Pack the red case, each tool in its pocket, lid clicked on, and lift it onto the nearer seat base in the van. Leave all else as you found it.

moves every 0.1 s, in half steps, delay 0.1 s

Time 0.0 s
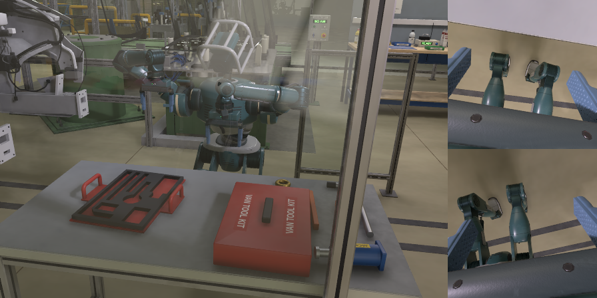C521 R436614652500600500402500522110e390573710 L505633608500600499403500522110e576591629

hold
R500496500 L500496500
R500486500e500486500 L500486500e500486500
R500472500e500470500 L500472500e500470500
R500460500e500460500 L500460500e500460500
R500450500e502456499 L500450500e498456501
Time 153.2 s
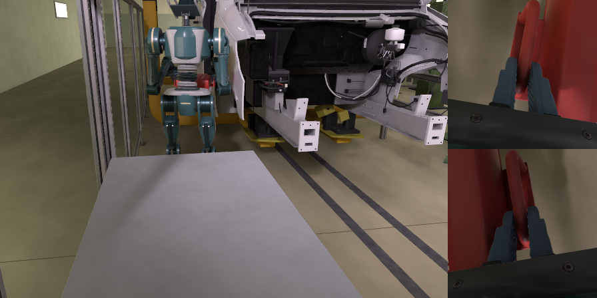C518 R481604978489577563599517496014e500602881 L405602982515576563599484496014e379602886

hold
hold
hold
hold
hold
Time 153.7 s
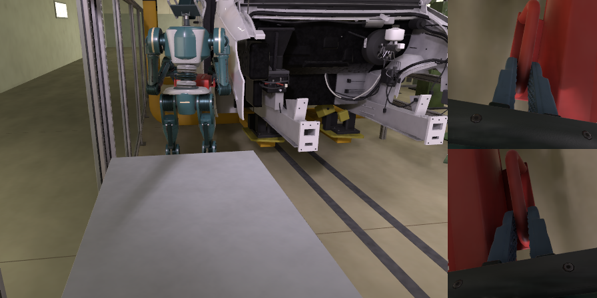C518 R481604977489577563598517496014e500602881 L406602981515576563599484495014e379602886

R500490494 L500488494500500500500
B503501500
B508502500
B513503501
B518504501
B523506501
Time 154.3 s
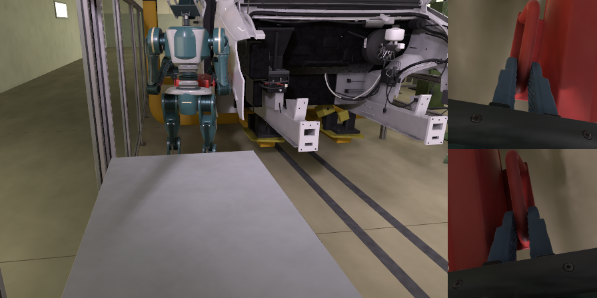C518 R480604980489577563599517496014e500602884 L405602984515576563599484495014e378602889

B528507501
B532508501
B536509501
B540510501
B544511502
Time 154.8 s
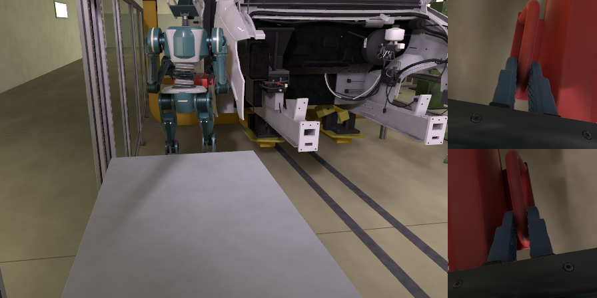C518 R477604996489577563599517496014e497602899 L401602999515576563599484496014e375602904

B547512502
B551513502
B555514502
B558515502
B561515502
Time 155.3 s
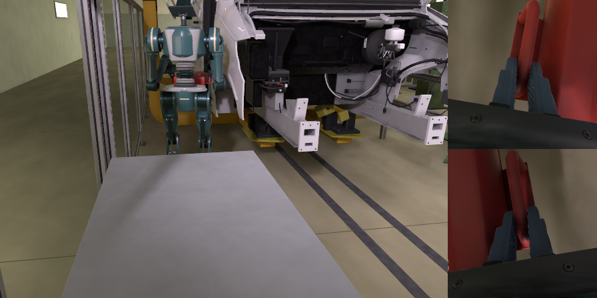C518 R470604999489577563599517497014e491602926 L395602999515576563599484496014e369602930

B563516502
B566517502
B568517502
B570517503
B571518503
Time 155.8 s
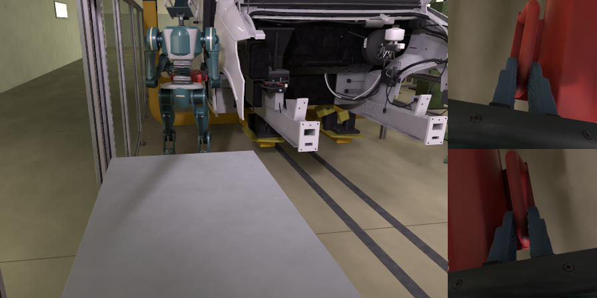C518 R462604999488577563599517498014e483602961 L386602999514576563599484497014e362602964

B572519502
B573519502
B574519503
B574518503
B574518503
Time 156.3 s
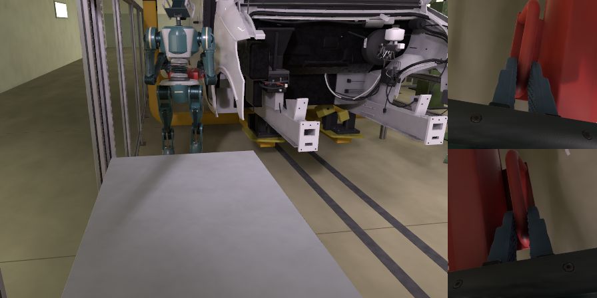C518 R452604999488577563599517499014e474602999 L376602999514576564599484498014e352602999

B574518502
B573519502
B572519503
B570518503
B569517502
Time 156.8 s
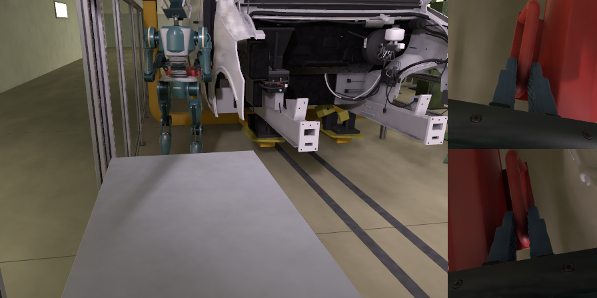C518 R441604999487577563599517500014e464602999 L365602999513576564599484499014e343602999

B567517502
L500488494 B565516503
B562516503
B559515502
B557514501
